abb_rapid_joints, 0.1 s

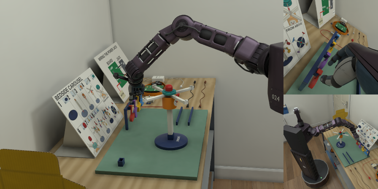R joints -48 129 -11 73 102 -57 138, 382 -623 154, 16 -14 -98, -65 -76 0, 15, tips 13 20 104, 13 59 106, 5 36 63, -8 34 56, -18 33 50. Torso joints 628. Base. Camera 1028 799 730, -41 -85 -34, -88 46 -7
MoveAbsJ [-47.9,128.5,-11.0,73.4,101.5,-57.1,138.3], vmax, fine, tool0;
g_MoveTo 15.2;
Set_thumb [13.0,19.6,104.5];
Set_index [13.1,58.6,105.5];
Set_middle [5.2,36.2,62.7];
Set_ring [-8.2,34.0,56.0];
Set_little [-18.0,33.1,50.4];
Set_torso [628.0];
Set_base [0.0,0.0,0.0];

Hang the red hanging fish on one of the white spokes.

MoveAbsJ [-53.6,127.9,-8.0,70.6,101.7,-55.6,138.8], vmax, fine, tool0;
g_MoveTo 6.7;
Set_thumb [13.0,25.5,104.4];
Set_index [13.1,52.8,105.6];
Set_middle [5.3,36.3,61.9];
Set_ring [-8.3,33.6,55.3];
Set_little [-17.8,33.1,50.5];
